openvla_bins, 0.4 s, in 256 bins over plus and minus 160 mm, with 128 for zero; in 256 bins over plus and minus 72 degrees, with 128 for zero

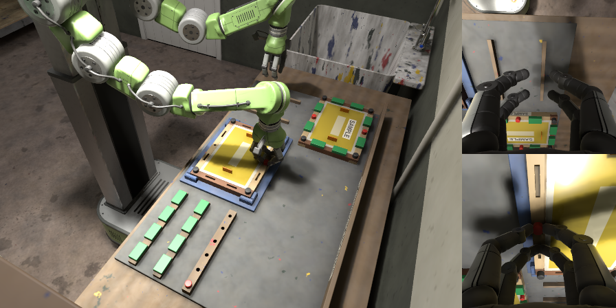R 115 8 1036, 6 60 80, -89 -33 31, 9, tips 19 -14 145, 18 11 145, -18 6 145, -18 -3 146. L 158 -306 1238, 0 69 73, 45 -65 61, 30, tips 18 23 146, 18 -23 146, -18 -23 147, -18 23 147. Base. Camera 813, 0 -69 -72

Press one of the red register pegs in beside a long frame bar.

128 128 127 128 128 128 27 127 108 138 128 155 144 128 155 145 128 100 146 128 128 128 128 128 128 61 128 128 128 128 128 128 128 128 128 128 128 128 128 128 128
